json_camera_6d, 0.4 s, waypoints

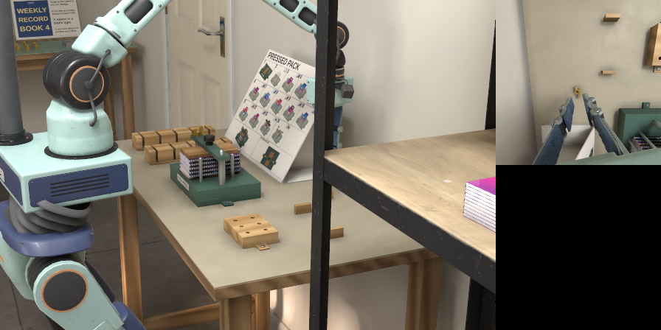R 188 -27 1807, 0 95 31, -79 19 -58, 24. Camera 662, 0 -95 -32
{"arm": {"position": [0.188, -0.027, 1.807], "rotation": [0.609, 0.242, -0.755, -0.793, 0.190, -0.579], "gripper": 0.024}}

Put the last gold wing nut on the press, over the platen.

{"arm": {"position": [0.188, 0.048, 1.837], "rotation": [0.674, 0.223, -0.704, -0.739, 0.219, -0.637], "gripper": 0.024}}
